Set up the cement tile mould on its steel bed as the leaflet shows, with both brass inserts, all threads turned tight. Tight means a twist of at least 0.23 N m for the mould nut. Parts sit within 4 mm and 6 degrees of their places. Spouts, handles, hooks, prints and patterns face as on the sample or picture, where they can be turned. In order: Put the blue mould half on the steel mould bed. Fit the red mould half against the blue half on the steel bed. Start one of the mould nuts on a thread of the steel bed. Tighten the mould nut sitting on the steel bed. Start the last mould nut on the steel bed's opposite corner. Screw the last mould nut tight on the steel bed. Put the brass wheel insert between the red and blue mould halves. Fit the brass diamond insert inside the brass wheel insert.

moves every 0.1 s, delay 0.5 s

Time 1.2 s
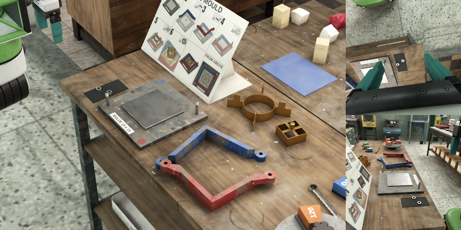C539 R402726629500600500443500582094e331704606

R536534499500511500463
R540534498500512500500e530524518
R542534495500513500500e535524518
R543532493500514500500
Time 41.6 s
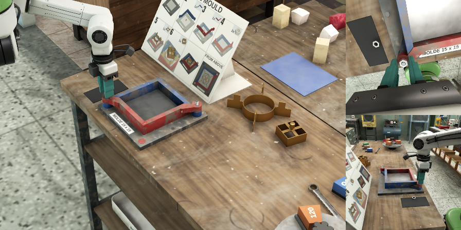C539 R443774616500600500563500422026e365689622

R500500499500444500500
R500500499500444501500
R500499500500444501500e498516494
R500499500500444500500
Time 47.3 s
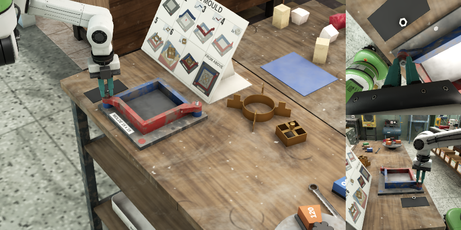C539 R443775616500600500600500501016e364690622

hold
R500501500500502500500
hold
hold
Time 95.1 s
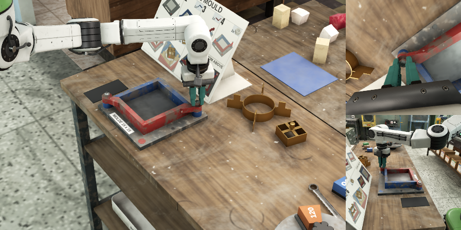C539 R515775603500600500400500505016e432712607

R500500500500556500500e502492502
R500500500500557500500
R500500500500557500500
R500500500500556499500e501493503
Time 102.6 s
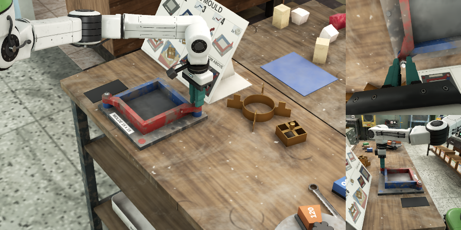C539 R515776603500600500460500592016e433707609

R500500500500556500500
R500500500500556500500
R500500500500556500500e502494501
R500500500500557500500
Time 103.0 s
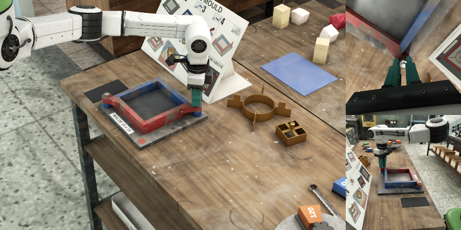C539 R515776603500600500538500593016e433705610

R500500500500557500500
R500500500500556500500e502495501
R500500500500556500500
R500500500500556500500
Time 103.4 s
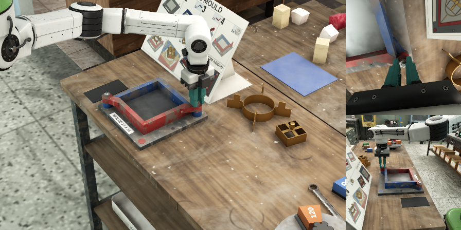C539 R515776603500600500593500537016e434702610

R500500500500553500510e501495501
R500500500500534500500
R500500500500514500500
hold
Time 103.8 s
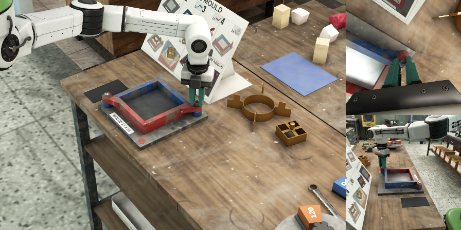C539 R515776603500600500591500458016e435700611

hold
hold
hold
hold
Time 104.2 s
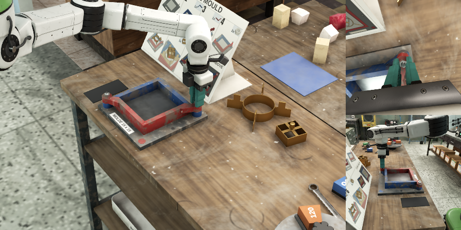C539 R515776603500600500551500414017e435699611

R499499500500477500500
R500499500500455500500
R500500500500445500500e500503499
R500500499500444500500
R500500499500443500500
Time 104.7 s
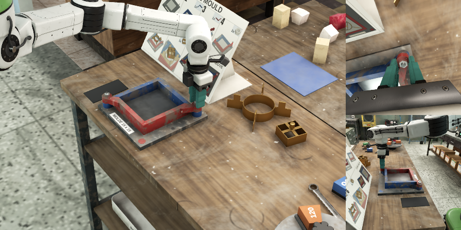C539 R515776603500600500551500414026e435699611

R500500499500443500500
R500500500500444500500e500503499
R500499500500444500500
R499499500500444500500
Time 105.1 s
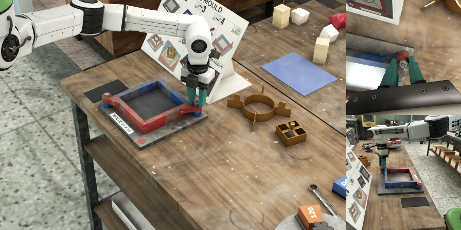C539 R515776604500600500594500467026e434700611

R500500500500444500500e499505499
R500500500500444500500
R500499500500444501500
R500499500500443500500e500506498
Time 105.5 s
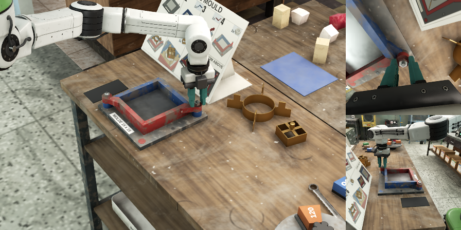C539 R515776603500600500589500545026e434703610

R500500499500443500500
R500500500500444500500e498504499
R500500500500444500500
R500499500500444500500
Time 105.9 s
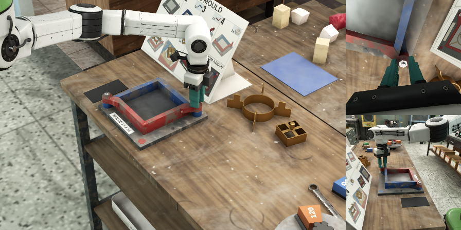C539 R515776604500600500529500596026e433705610

R500500499500444500500
R500499500500444500500e499506498
R499500499500444500500
R499499500500443500500
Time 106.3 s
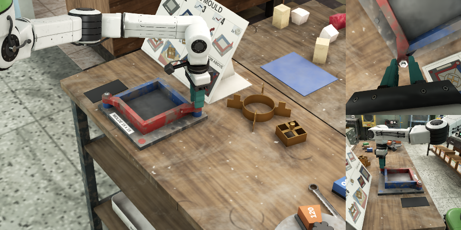C539 R515776604500600500451500587026e433707609

R500500500500443500500e499507496
R500500500500444500500
R500500500500444500500
R500500500500444500500e500508496
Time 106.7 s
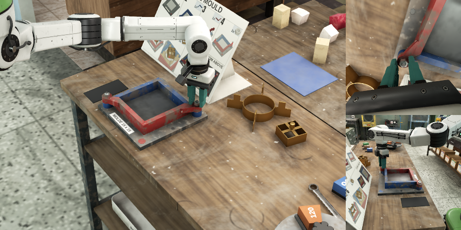C539 R515776603500600500403500525026e432711608

R500500500500447500500
R500499500500466500500
R500499500500487500500
R500499500
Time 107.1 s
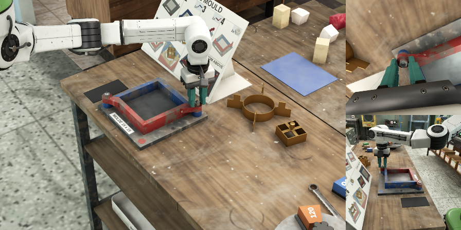C539 R515776603500600500415500448026e432714606

R500500500501500500474
hold
R500500500500500500500
hold
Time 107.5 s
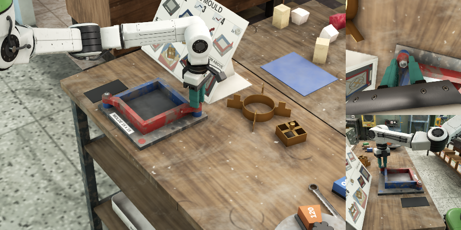C539 R515776603500600500451500413026e432716605

hold
hold
R500499500500503500500
R500499500500521500500
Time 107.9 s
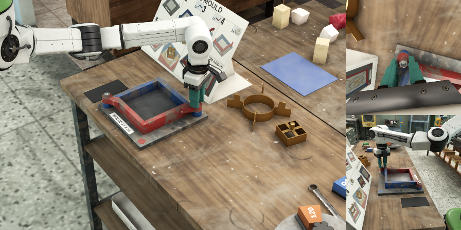C539 R515776603500600501451500413019e432716605

R500499500500541500500e499491505
R500499500500552500500
R500499500500554500500
R500499500500554500500e500491505
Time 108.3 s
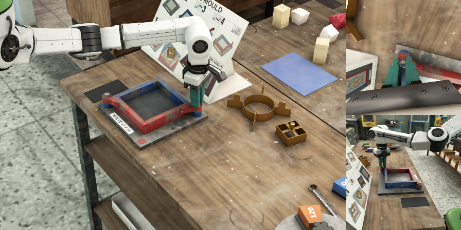C539 R515776603500600500450500414016e432716604

R500499500500554500500
R500499500500554500500
R500499500500554500500e499491504
R500499500500554500500
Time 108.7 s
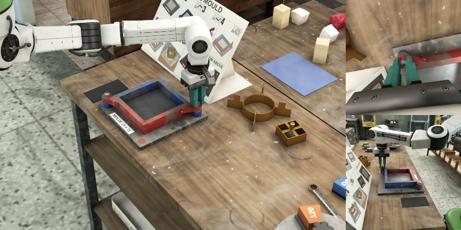C539 R515776603500600500407500463016e432713606

R500499500500554500500
R500499500500554500500
R500499500500554500500e501492503
R500499500500554500500
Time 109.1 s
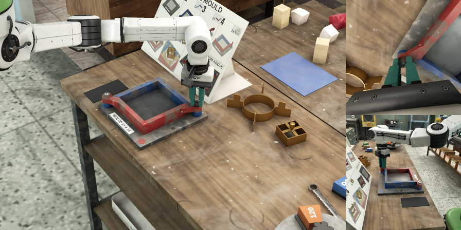C539 R515776603500600500408500538016e433710608

R500499500500554500500
R500499500500554500500e502493502
R500499500500554500500
R500499500500554500500
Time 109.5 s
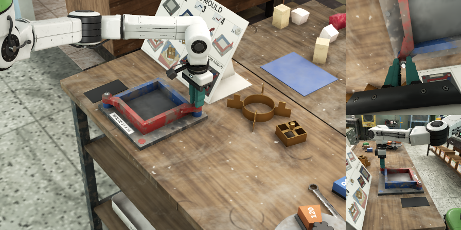C539 R515776603500600500460500592016e433707609

R500499500500554500500e501493502
R500499500500554500500
R500500500500554500500
R500500500500554500500
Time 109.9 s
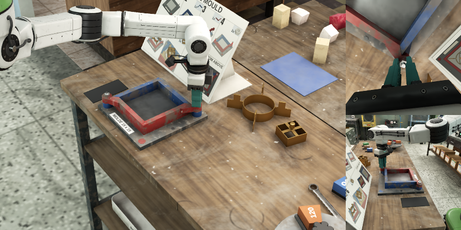C539 R515776603500600500536500593016e433705610

R500500500500554500500e502493501
R500500500500554500500
R500500500500554500500
R500500500500554500500
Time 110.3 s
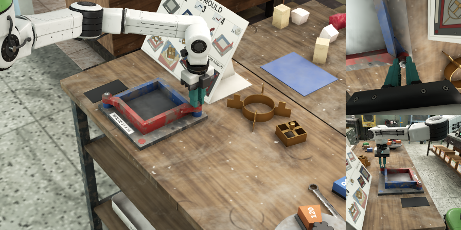C539 R515776603500600500591500542016e434703610

R500500500500553500500e500493502
R500499500500545500500
R500499500500534500500
R500499500500519500500
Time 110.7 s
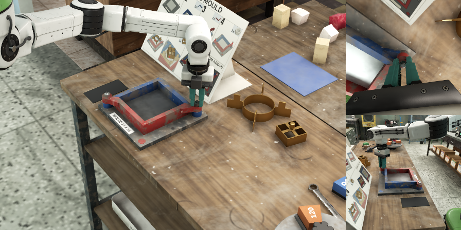C539 R515776604500600500594500467016e435701610

R500499500500508500500
hold
hold
R499499500500501500513
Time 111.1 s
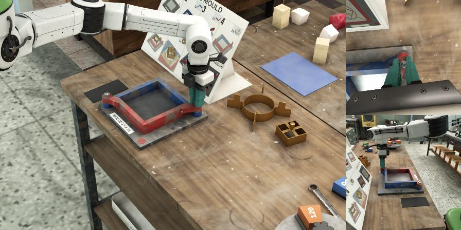C539 R515776604499600500557500418017e435699611

hold
hold
hold
R500500499
hold
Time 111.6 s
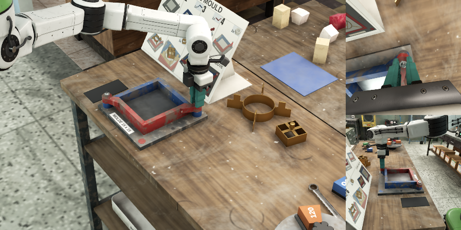C539 R515776604499600500552500415017e435699611

hold
hold
R500491500
R500481500
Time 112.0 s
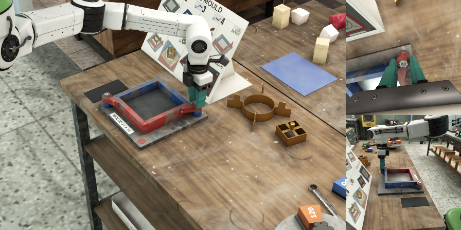C539 R515776604499600500551500414030e435699611

R500470501
R500466500
R500470500
R500479499
R500489500e499491502
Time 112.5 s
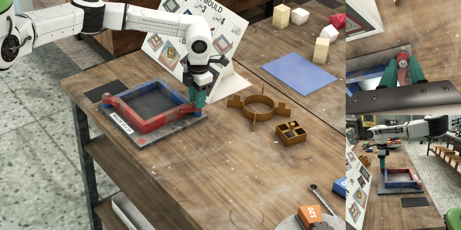C539 R515774603499600500551500414030e435697612

hold
hold
hold
hold
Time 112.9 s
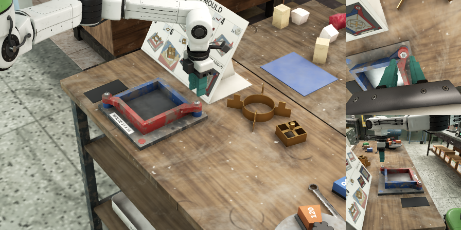C539 R515762603500600500551500414030e434692613

B502497500
B506489500
B512479500
B518468500
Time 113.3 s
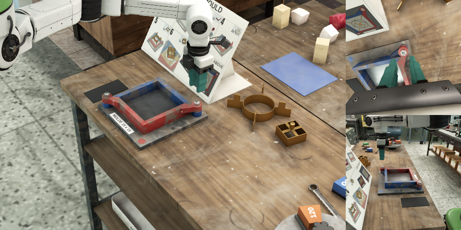C539 R515760604499600500551500414030e434691614

B523458500
B527452501
B530448501
B531446500
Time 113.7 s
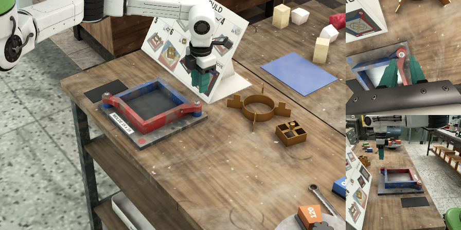C539 R520760601500600500551500414030e439691611

B530446500
B528450500
B525456500
B521464500
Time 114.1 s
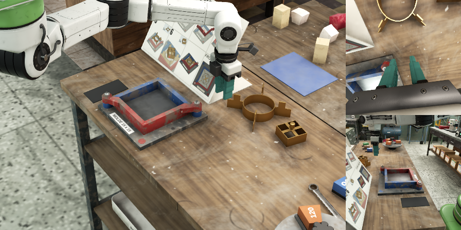C539 R540760592500600500551500414030e460691602

B515474500
B508485500
hold
hold
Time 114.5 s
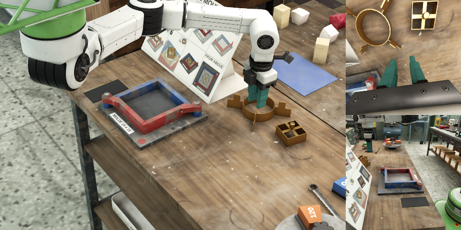C539 R563760581499600500551500414030e482691591

hold
hold
R500502508500498500503
R500505515500496500500
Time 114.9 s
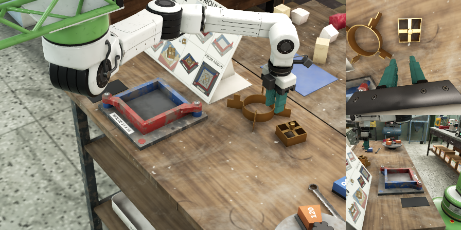C539 R571760577499600500551500414030e490691587

R500505515500491500500
R501504510500487500500
R500503508500484500500
R500502506500482500500
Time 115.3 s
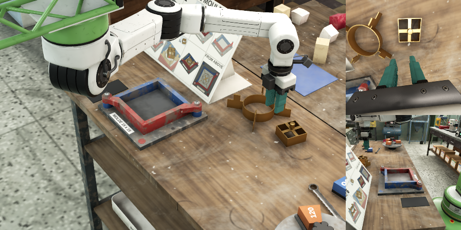C539 R571760578499600500552500415030e490691587

R500501506501481500500
R500501505501480500500
R500502505500480500500e500499500
R500502506500480500500
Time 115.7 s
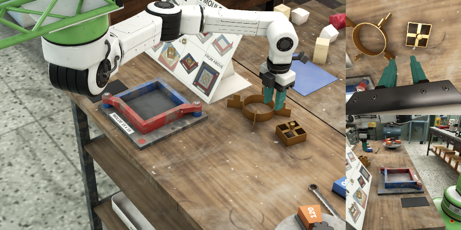C539 R571762583499600500566500425033e490692587

R501501506500480500500
R500502506500480500500
R500502506501480500500
R500502506501480500500
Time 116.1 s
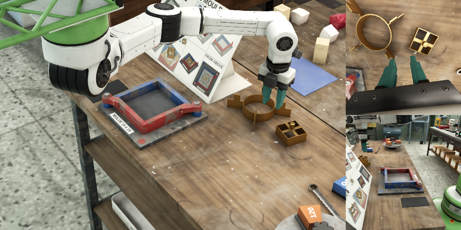C539 R571763586499600500584501446033e490693587

R501502506500480500500
R500503506500480500500
R500503506500480500500e499499500
R500502505500480500500
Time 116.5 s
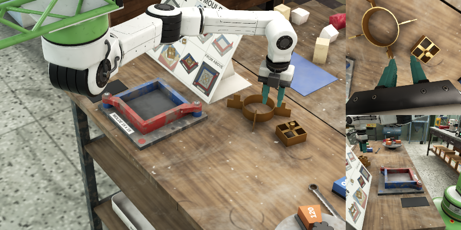C539 R571764588499600500596501473033e490694586

R500502506501480500500
R500503505500480500500
R500503505500480499500
R500503504500480500500
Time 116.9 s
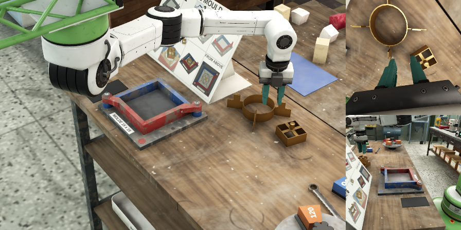C539 R571765591499600500600501502033e490694586

R500503504501480500500
R501503504500480500500
R500502504500480500500
R500503504500481500500
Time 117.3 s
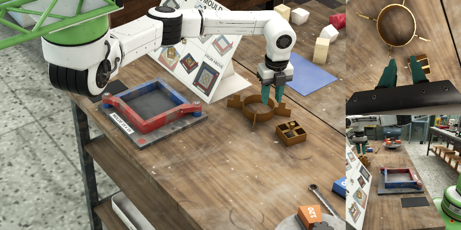C539 R571767593500600500595500530033e490695586

R500503504500481500500e501499499
R500503504500480500500
R500503503501480500500
R500504502500480500500
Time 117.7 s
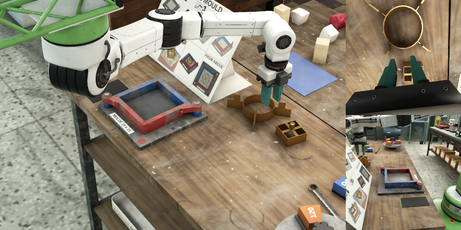C539 R571768595499600500582501557033e491697585

R500503503500480500500
R500503503500480500500
R500503503500480500500
R500504502500480500500
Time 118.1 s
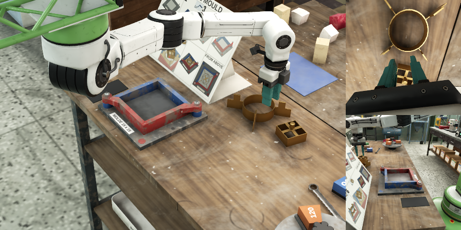C539 R572769596499600500563500577033e491697585

R499504502501480500500
R500504501501480500500e500500500
R500504502500480500500e501501499
R500504502500480500500e501501499
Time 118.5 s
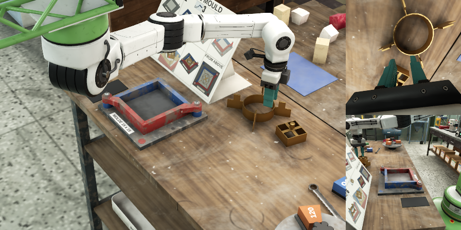C539 R572771598500600500538500592033e492698584

R500504501500480500500
R500504500500480500500
R500504500500480499500
R500504500500481499500
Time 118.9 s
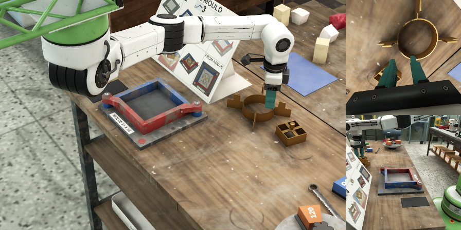C539 R572773598499600500510500600033e492699584

R500504501500481500500
R500504500500482500500
R500506500500486500500
R500507500500490500500
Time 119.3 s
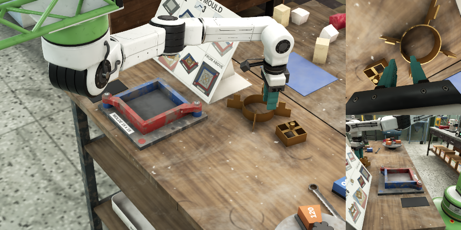C539 R572775599500600500481500598033e492701583

R500505500500494500500
hold
hold
hold
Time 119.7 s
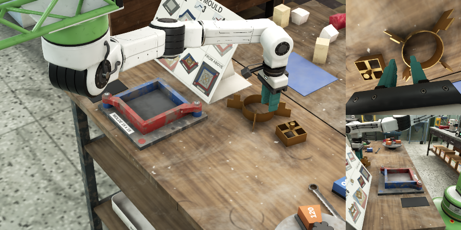C539 R572777599500600500457500590033e492702582

R500505499500500500487
R500512499
R499519499
R499521500
